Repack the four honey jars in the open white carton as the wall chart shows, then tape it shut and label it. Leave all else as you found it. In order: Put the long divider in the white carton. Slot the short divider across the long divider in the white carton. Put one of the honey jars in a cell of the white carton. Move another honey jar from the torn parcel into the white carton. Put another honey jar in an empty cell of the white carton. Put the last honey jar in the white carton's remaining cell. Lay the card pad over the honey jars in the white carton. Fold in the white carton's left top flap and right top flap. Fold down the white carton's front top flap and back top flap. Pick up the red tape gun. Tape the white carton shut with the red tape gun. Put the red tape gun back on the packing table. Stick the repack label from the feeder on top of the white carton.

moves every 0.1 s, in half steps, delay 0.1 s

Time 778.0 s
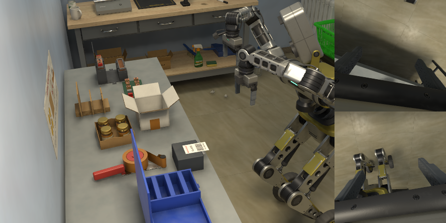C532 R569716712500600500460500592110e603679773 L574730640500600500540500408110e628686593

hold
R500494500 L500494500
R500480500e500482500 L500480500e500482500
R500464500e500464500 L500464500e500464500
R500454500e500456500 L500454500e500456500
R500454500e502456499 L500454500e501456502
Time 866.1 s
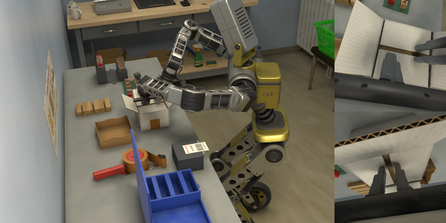C532 R473750678454588489524500403019e519686752 L456742667485577562597500524000e513693579

L420458486
L412476484
L412494484
L423522487
L436548489
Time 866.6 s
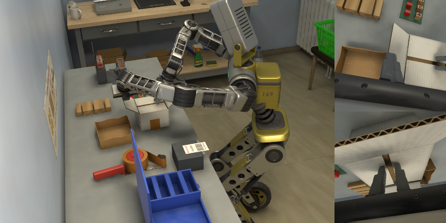C532 R473750678455588489524500403019e519686752 L434735663485577562597500524000e505694590

L449572492
L465580495
L494564501
L520536507e509498479
L535500508e515478470
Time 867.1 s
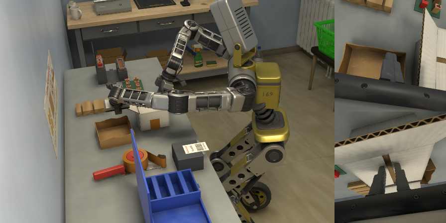C532 R473750678455588489524500403019e519686752 L427752663485577562597500524000e499706598

L540470509
L540452509
L539448507
L543452510
L549460513
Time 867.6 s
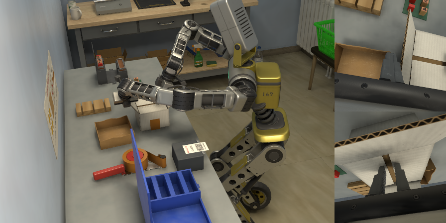C532 R473750678455588489524500403019e519686752 L437743665484577562597500524000e504698590

L555472514
L560484516
L560502516
R500500500 L556518513
R500486500 L546536512e513494486
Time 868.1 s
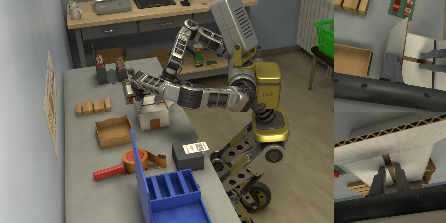C532 R473750678455588489524500403019e519686752 L453739669484577562597501524000e510691583

R503468501 L536546509
R516450507501500497500 L522546506
R532436516502500492500 L511538503
R553438523502500487500 L503522501
R567452528504500486500
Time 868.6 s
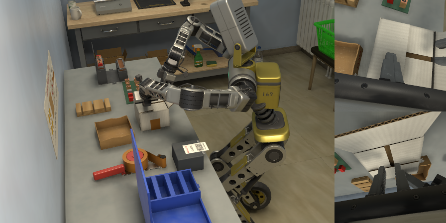C532 R478738680458590489525500403019e522682754 L459748671484576563597501524000e512692581

R579472533505500485500 L500508500499500498500
R585492534504500484500
R577516534504500484500
R564538527504500484500
R543560519503500485500e497514511
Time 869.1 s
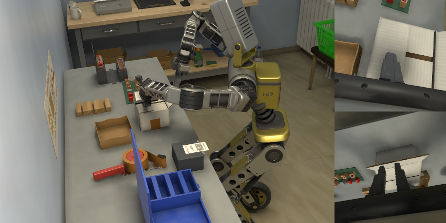C532 R501737690473596493525500403019e529679764 L459748671484576563597501525000e512692581

R522570510504500486500
R489548502504502491500
R463516492
R454482488499500498500
R456460488
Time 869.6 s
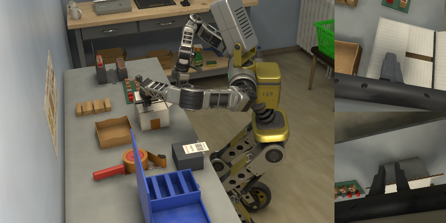C532 R498746690480598495524500403019e526683762 L459748671484576563597500524000e512692581

R454458488
R448466486
R443476485
R438490485
R439508487
